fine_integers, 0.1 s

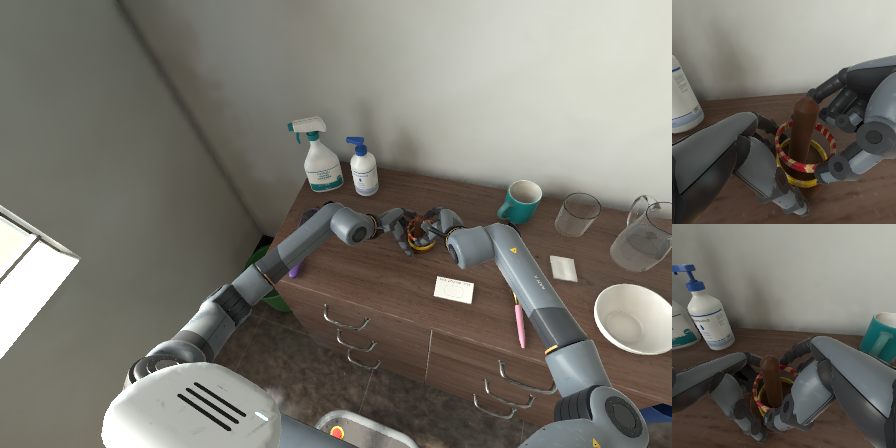R 654 -47 62, 3 60 -80, 99 -14 -6, 44, tips 17 7 123, 28 91 125, 6 45 64, -14 43 57. L 658 -13 11, -1 -60 -80, -100 -6 5, 57, tips 17 5 124, 28 -93 125, 6 -45 63, -14 -43 56. Camera 129 -158 909, 47 34 -82, 36 -92 -17
65365,-4700,6216,-19848,-16970,-6011,4405,1657,738,12344,2760,9110,12521,560,4476,6360,-1353,4265,5689,65839,-1271,1149,19072,-17665,5860,5743,1669,480,12404,2779,-9314,12537,560,-4512,6345,-1360,-4323,5597

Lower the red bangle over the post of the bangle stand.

65290,-4736,4077,-19873,-16967,-6028,2859,1870,2134,12268,2664,7750,12569,560,4478,6351,-1330,4180,5750,65830,-1260,1150,19071,-17662,5856,4228,1829,-814,12607,2682,-7940,12624,560,-4514,6335,-1350,-4327,5589
